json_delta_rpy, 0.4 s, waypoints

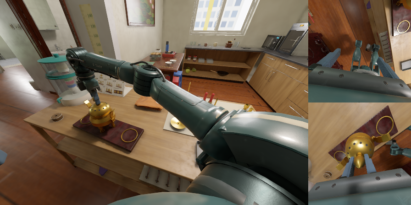R 618 -76 224, 1 0 -100, -99 -13 -1, 29. L 313 160 356, 0 0 -100, 0 -100 0, 110. Base. Head -37 36. Camera 98 -53 521, 65 -49 -59, -60 -80 0

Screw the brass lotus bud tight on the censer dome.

{"right": {"position": {"x": 0.1, "y": -1.0, "z": -7.4}, "rotation": {"roll": -0.3, "pitch": 0.3, "yaw": -6.9}, "grip": 0.17}, "left": {"position": {"x": 1.0, "y": -0.1, "z": -0.4}, "rotation": {"roll": 0.0, "pitch": 0.1, "yaw": 0.0}}, "base": {"forward": -0.1, "left": -0.1, "turn_left": 0.0}, "head": {"pan": 0.1, "tilt": 0.0}}
